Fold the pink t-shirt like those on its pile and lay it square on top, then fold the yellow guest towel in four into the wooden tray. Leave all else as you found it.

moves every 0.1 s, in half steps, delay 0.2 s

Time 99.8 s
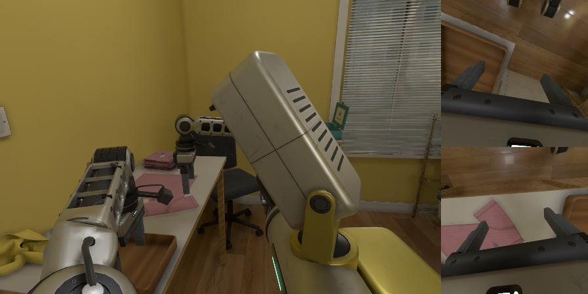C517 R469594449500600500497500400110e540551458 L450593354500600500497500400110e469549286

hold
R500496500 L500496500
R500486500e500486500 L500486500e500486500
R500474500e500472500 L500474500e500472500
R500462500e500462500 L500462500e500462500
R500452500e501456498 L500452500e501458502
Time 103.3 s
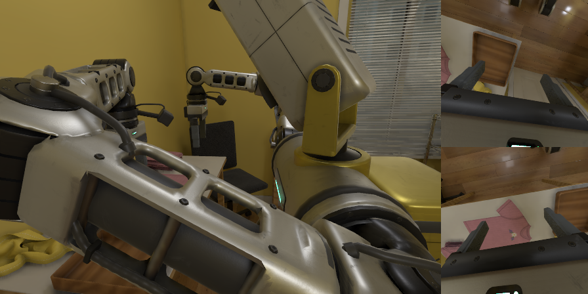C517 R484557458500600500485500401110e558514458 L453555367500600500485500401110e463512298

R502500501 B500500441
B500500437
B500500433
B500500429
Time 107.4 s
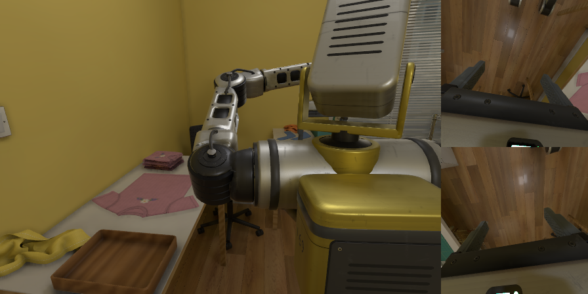C517 R670556415500600500400500510110e674514345 L577555441500600500400500510110e507512428

B550500500
B555500500
B559500500
B563500499
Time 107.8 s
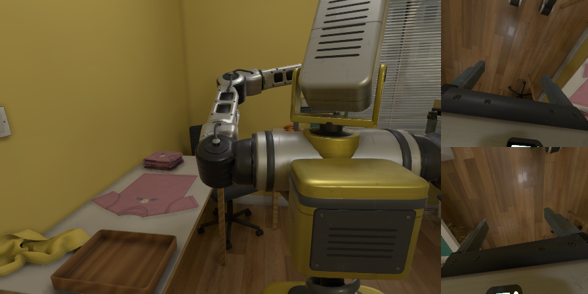C517 R672556437500600500400500510110e676514366 L579555463500600500400500510110e509512449

B566500499
B569500500
B570500500
B571500500
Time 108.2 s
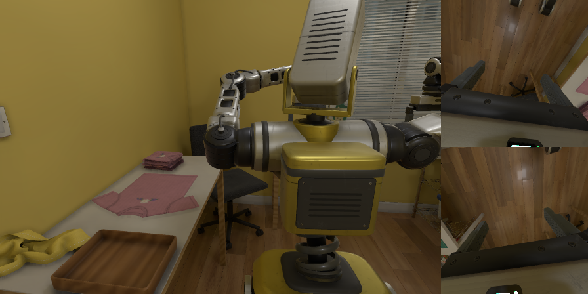C517 R675556466500600500400500510110e679514395 L582555492500600500400500510110e512512478

B570500500
B569500500
B567500500
B564500500
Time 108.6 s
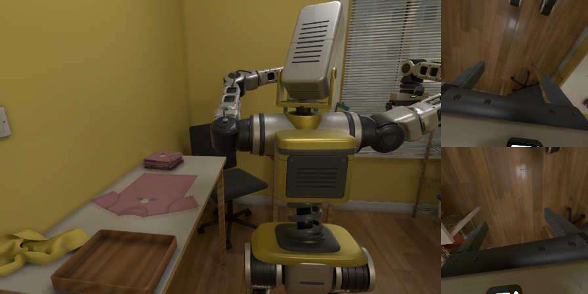C517 R678557497500600500400500510110e682514426 L585555523500600500400500510110e515512509

B561500500
B557500500
B552500500
B546500500
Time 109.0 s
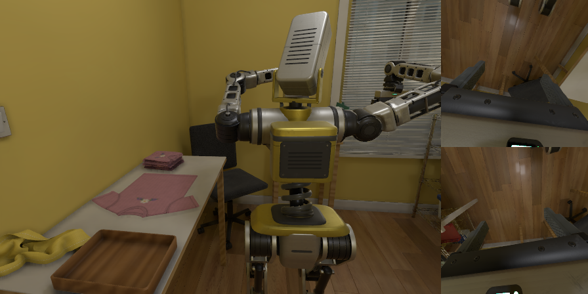C517 R681557521500600500400500510110e685514453 L587555547500600500400500510110e518512536

B539500500
B532500500
B526500500
B519500500
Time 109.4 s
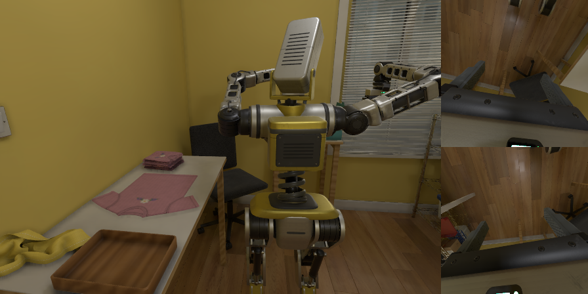C517 R683557540500600500400500510110e687514470 L589555566500600500400500510110e520512554

B511500500
hold
B501500504
B501500511
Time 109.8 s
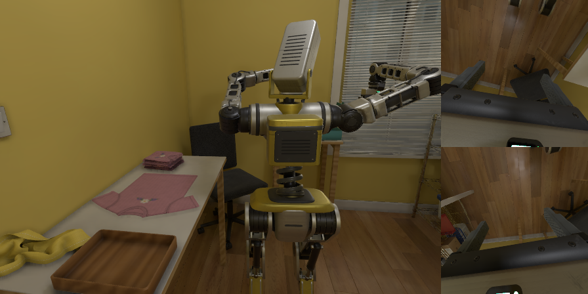C517 R683557547500600500400500510110e687514476 L590555573500600500400500510110e520512559

B503500519
B505500526
R499500502 B506500533
B507500539
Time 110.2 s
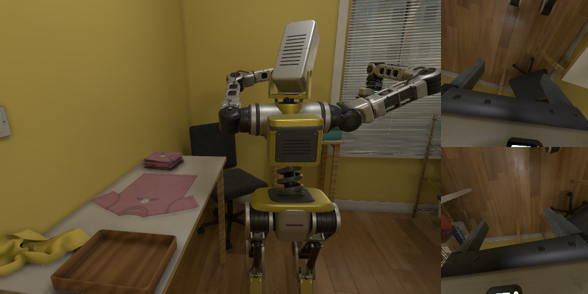C517 R680556552500600500400500506110e687514484 L586555574500600500400500506110e516512558

L498500501 B508500545
R498500501 B509501551
B510501556
B511501561
